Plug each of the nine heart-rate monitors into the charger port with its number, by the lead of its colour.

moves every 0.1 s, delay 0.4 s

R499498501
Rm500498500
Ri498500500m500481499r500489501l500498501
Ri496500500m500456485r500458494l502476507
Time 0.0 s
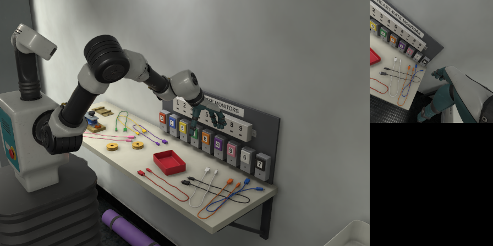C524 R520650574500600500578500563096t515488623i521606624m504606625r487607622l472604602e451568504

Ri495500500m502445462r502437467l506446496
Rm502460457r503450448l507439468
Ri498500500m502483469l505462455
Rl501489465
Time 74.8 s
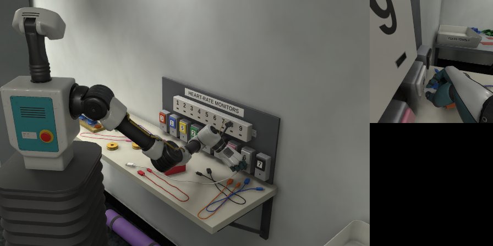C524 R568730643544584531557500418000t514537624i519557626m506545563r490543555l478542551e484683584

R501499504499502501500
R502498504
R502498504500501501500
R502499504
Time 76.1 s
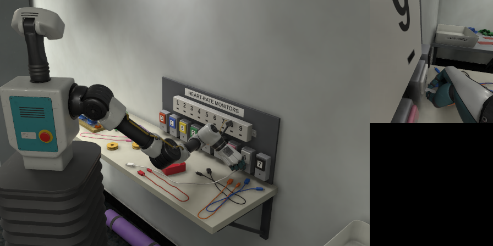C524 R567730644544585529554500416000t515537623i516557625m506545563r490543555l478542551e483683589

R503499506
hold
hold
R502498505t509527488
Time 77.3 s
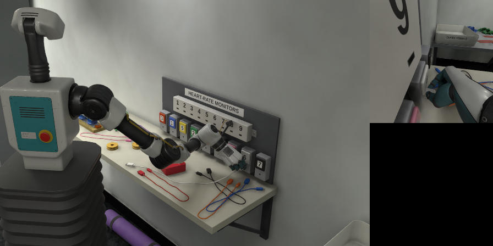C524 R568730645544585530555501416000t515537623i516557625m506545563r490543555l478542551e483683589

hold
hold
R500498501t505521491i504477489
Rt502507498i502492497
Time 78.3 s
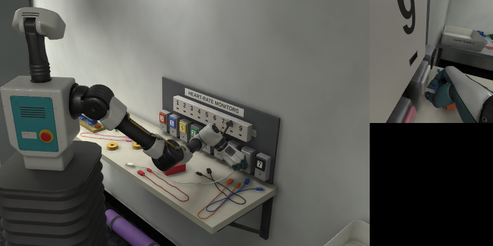C524 R568730644538587531563500422001t516536624i517558626m506545563r490543555l478542551e486682584

R498498498m500500503r500500504l501499503
R495499496501500499500t499500501r500500502
R492500494502500498500i500499500m500498504r500500502l500500502
R489500493502500498500m500499504
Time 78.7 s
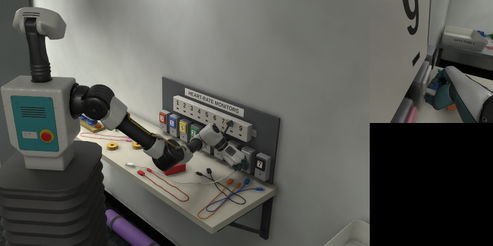C524 R569730645539587531563500423008t516530624i515563625m506544566r490542559l478541553e486682584

R489500492502500498500r500500502
R492500495m500500502r500500502l500500502
Rm500501502
Rr500499501
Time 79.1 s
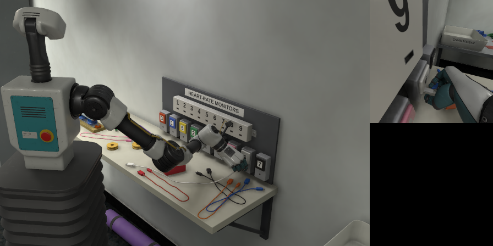C524 R567730644540586532563500422009t515530624i515565626m506543569r490541563l479540556e486682581

hold
hold
Rt500506500i500494500
hold
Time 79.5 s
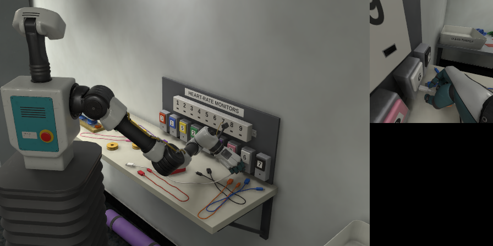C524 R565731642541585534563500422008t515530625i515564626m506542573r490541565l478539559e486682577

Rt500506500i501494500
Rt500506500i500498500
Rt500506500
Rt500507497i501491497
Rt502518492i504479491m500500497r500501498l501500498
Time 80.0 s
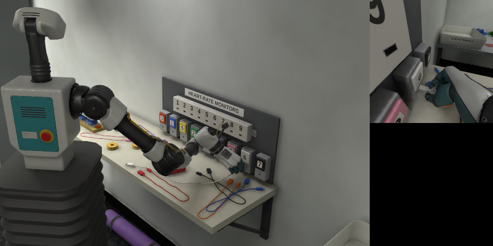C524 R565731642541585534563500422002t515535625i515560626m506543574r490540566l478539559e486682577

Rt504528486i506468484r500500497
Rt504527487i506471485m500500497l501500497
Rt504527486i505471485m500500497r500500497
Rt504528486i506471485m500500497r500500497l500500498
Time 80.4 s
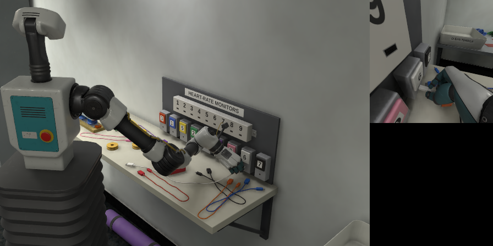C524 R565731642541585534563500422000t515538625i516559626m506544574r490540566l478539559e486682577

Rm500500497r500500497l500500498
Ri506471484m500500497r500500497l500501498
R500498502501500499500t504528486i506470484m500500497l500501498
R499499503503504497500m500500497r500501497l500501498
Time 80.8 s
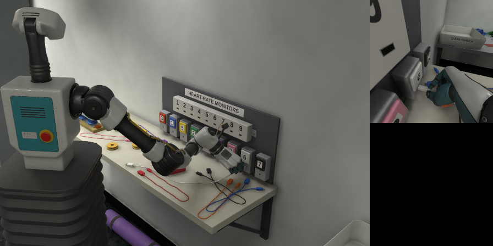C524 R564731641541585533563500422000t515540623i516555625m506544570r490540562l479539556e486682577

R498500505505507495500
R499499506503505496500t504529486m500501497l500501498
R502497506500502500500r499501499
R503495506498500502500
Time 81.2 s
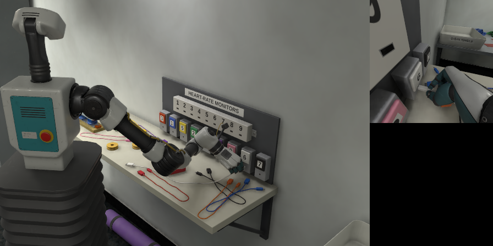C524 R565731641542584534562500422000t515540623i516555625m506544566r491540559l479540553e486683577

R504495507498499503500
R504495507498499502500r500502499
R505496508499500501500
R504496509500501500500
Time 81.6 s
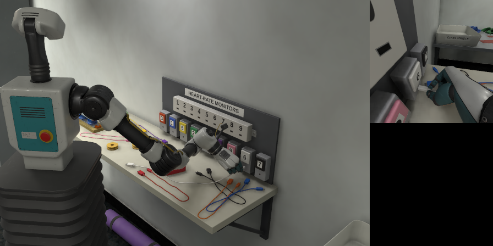C524 R564731641546583532557500418000t514541623i516555625m506545563r490541557l478541551e484684580

R503495510
R504495510501501499500
R506496510501501499500
R506496511501501499500
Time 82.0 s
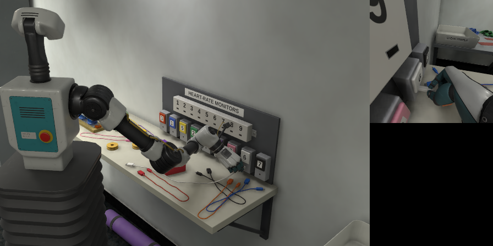C524 R565731642543585530557500418000t513542623i516556625m506545563r490543556l478542551e484684583

R506495512
R506495512502500499500
hold
hold
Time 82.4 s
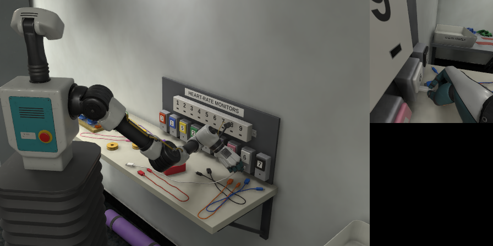C524 R565731642544586527554499416000t512542623i516556626m506545563r490543556l478542551e483684586

R506493511
R506492512
R506493512
R506494512
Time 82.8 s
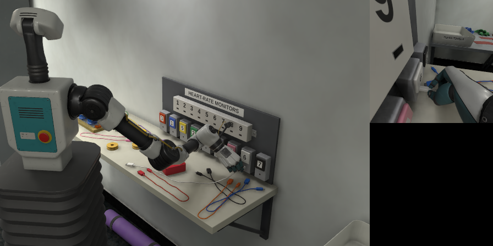C524 R565731642544586526552500414000t512543623i516557626m506545563r490543556l478542551e483684588

R507494511i507466482
hold
R508493511
hold
R507493511
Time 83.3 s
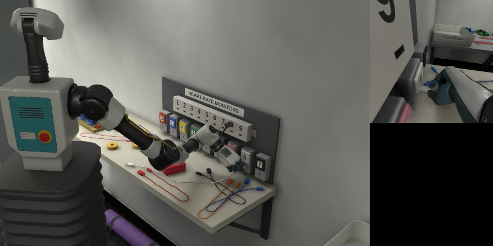C524 R565731642544586526552500414000t512543622i516557626m506545563r490543556l478542551e483684589

hold
hold
R506494511
hold
R505494511
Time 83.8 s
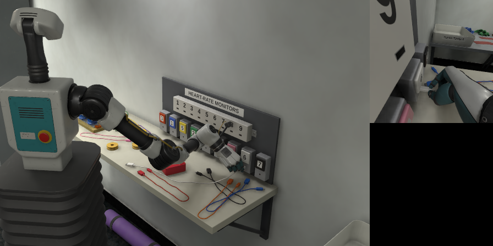C524 R565731642544586526552500414000t510543622i516558626m506545563r490543556l478542551e483684589

hold
R503494507501496498500
R500495502501492498500
R498495499502490498500
R497495497502490499500
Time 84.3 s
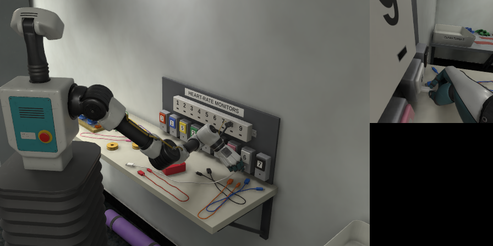C524 R566731643544586527552500415000t508543622i516559626m506545563r490543556l478542551e483684589

R497494498501492499500
hold
hold
hold
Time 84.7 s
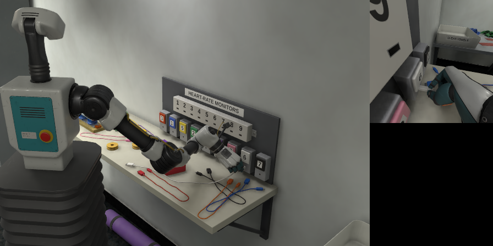C524 R565731642542585531559500419000t513542623i516556626m506545563r490543556l478542551e484684582

Rt504525488i506471485m500500501r500500501
R498496500t502510495i503486493m500500502r500499502l500499501
Rt501492501i500504499m500499506r500499505l501498506
Rt500486501i499510499m500499510r500498505l500498505
Rt500485501i498510500r500499504
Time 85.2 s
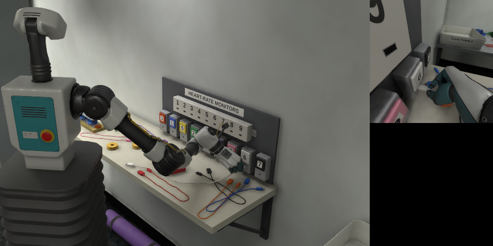C524 R565731641541585533563500422000t515542623i516555626m506545563r490543556l478542551e486682577

Rt500490501i499508500l500500502
Rt500497500i499502500m500500502r500500502
Rt500501500r500500502l501500502
R498494499i500499500r500500502
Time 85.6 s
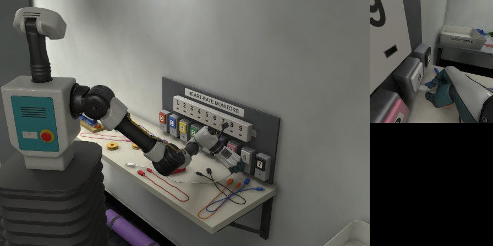C524 R564730642541585534563500423005t515533624i516562625m507544571r490541561l478539556e486682576

R495486496r500500502l500500502
R490478491l500500501
R485476486r500499501
R482476484r500499501
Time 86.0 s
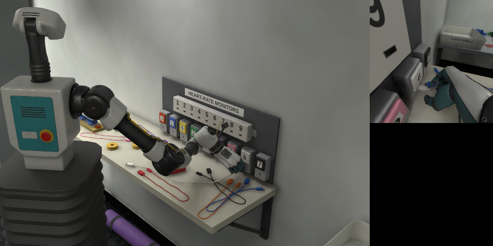C524 R564730641541585533563500423013t515527624i515566625m507544574r490541564l479539558e486682576

R482478484
R486484488
R492492495
hold
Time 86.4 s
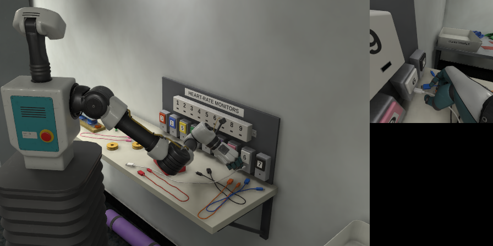C524 R561724638541585534563500423012t515528624i515566625m507544574r490541565l478539559e491677569

hold
R499498500
hold
hold
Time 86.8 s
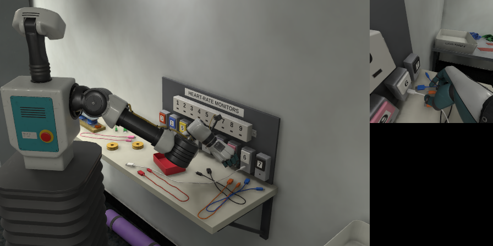C524 R556718634541585534563500423012t515528624i515566625m507544574r490540566l478539559e498664561

R490493505498496499500t500499500
R481489511496492499500
R470486519495487500500
R465487526496485501500
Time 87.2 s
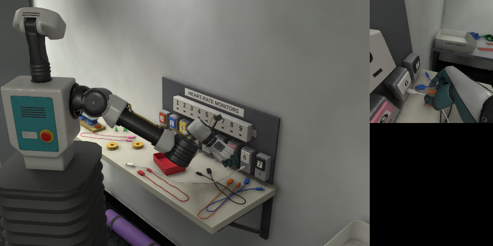C524 R556718634541585533563500422012t515528624i515566625m507544574r490540566l478539559e499664561

R459488532497483502500
R458491535498483503500
R458493537499484504500
R458495539500485505500
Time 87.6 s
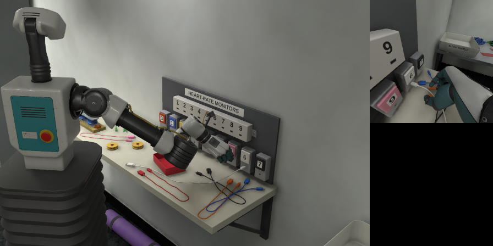C524 R548714639537586534572496431013t515527624i515566625m507544574r490540566l478539559e498666561

R459496540499486506500
R459497540498487506500
R459498541497487505500
R460499541496487505500
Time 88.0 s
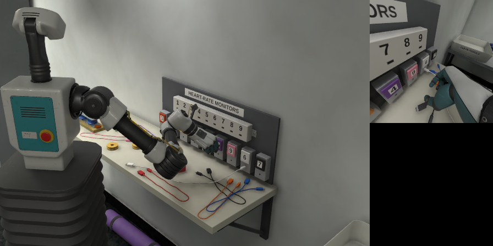C524 R531711653525589539586499449013t515527624i515566625m507544574r490540566l478539559e489680567

R460500541493487504500
R461501541491486503500
R462502541490485502500
R464503539490484501500
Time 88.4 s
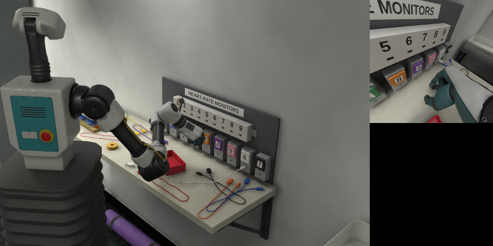C524 R514711670510591539594504466013t515527624i515566625m507544574r490540566l478539559e472693583

R467503536490483500500
R468503534490483499500
R471503531491483497500
R473505529491483497500
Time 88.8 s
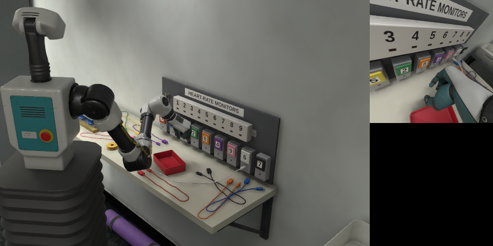C524 R499712686499596528599506484013t515527624i515566625m507544574r490540566l478539559e455697603

R474506528491483497500
R475506527492483497500
R476506526492482497500
R477507526492482496500
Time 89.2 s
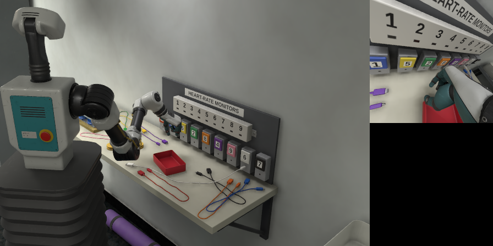C524 R487714699496599514600503507013t515527624i515566625m507544574r490540566l478539559e442693617

R478508525493482496500
R478510525494482496500
R480512523496482497500
R482513522497482498500
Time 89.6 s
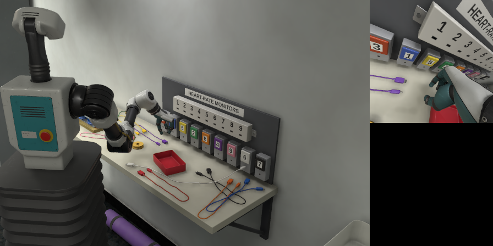C524 R478717710498600501595501531013t515527624i515566625m507544574r490540566l478539559e435688625

R486513518498485498500
R490511514500489499500
R494507506
R498501502501498500500
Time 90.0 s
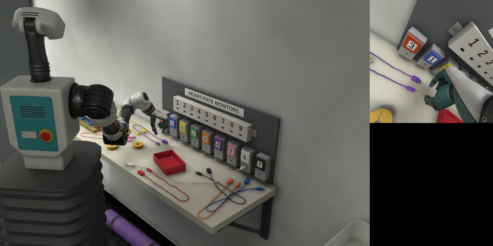C524 R470722720504600492585500553013t515527624i515566625m507544574r490540566l478539559e430683632

hold
hold
R499498498
hold
